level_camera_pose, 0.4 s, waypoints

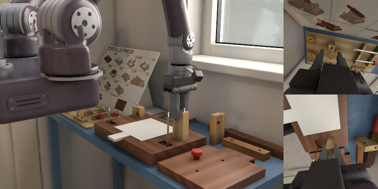R 112 290 929, 0 100 0, 81 0 59, 24. L -268 319 1422, -1 100 0, 60 1 -80, 43. Base. Camera 409, 0 24 97, 100 1 0
R528572482500600500581500559024 L433580605499600500560501420043 B500500500

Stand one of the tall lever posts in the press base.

R528573482500600500581500559000 L433582605
